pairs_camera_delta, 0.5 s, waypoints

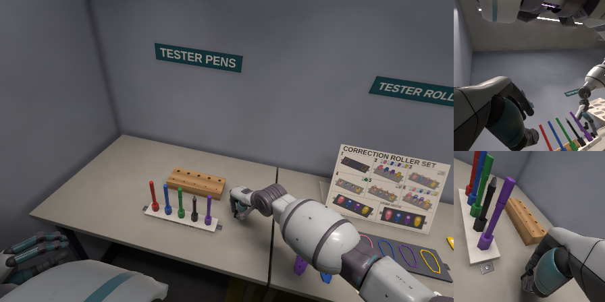R 39 247 889, -13 74 66, -44 -63 64, 2, tips 21 41 154, 24 73 156, 9 54 92. L -470 280 616, 71 -12 69, -28 86 43, 30, tips 22 -33 154, 30 -83 155, 6 -84 154. Base. Camera 1598, 8 -80 -60

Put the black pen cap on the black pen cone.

R: position x=+1 y=-14 z=-10 grip=-2 thumb thumb_x=+1 thumb_y=+10 thumb_z=-2 index index_x=+1 index_y=-10 index_z=-2 middle middle_x=+0 middle_y=+0 middle_z=-5 | L: grip=+1 thumb thumb_x=+0 thumb_y=+0 thumb_z=+0 index index_x=+0 index_y=+0 index_z=+0 middle middle_x=+0 middle_y=+0 middle_z=+0 | base forward=+0 left=+0 turn_left=+0.0
